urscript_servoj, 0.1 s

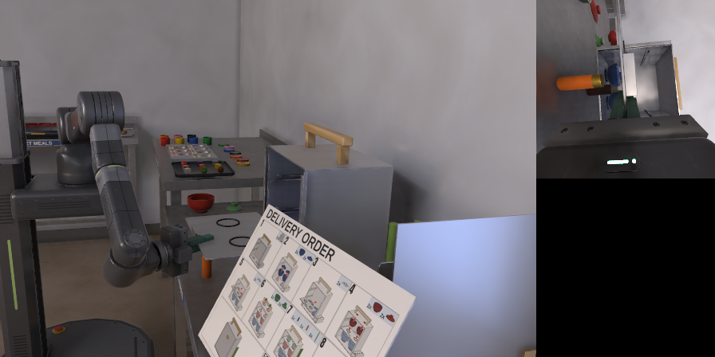R joints 77 85 40 81 102 -36, 394 -536 873, 88 47 0, 0 0 100, 4. Torso joints 508. Base. Camera 226 -1624 1306, 27 93 -24, 96 -27 3
servoj([1.3443, 1.4834, 0.6990, 1.4185, 1.7853, -0.6346])
rq_move(246)
set_torso([0.508])
set_base([0.000, 0.000, 0.0000])

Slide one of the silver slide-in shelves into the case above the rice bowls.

servoj([1.3378, 1.4892, 0.6894, 1.4297, 1.7848, -0.6275])
rq_move(255)
set_base([0.000, 0.000, -0.0001])
